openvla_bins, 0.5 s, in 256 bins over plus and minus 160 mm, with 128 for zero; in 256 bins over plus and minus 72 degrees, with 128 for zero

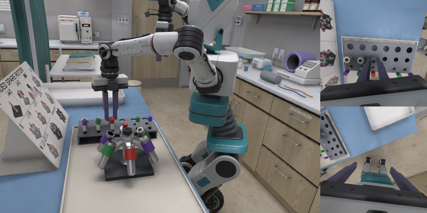R 12 -251 1189, -6 93 37, 26 -34 90, 128. L -197 40 948, -5 93 37, 89 -12 44, 22. Base. Camera 486, 6 -93 -37

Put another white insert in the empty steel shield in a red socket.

128 128 128 128 128 128 255 131 86 111 128 128 128 1 128 128 128
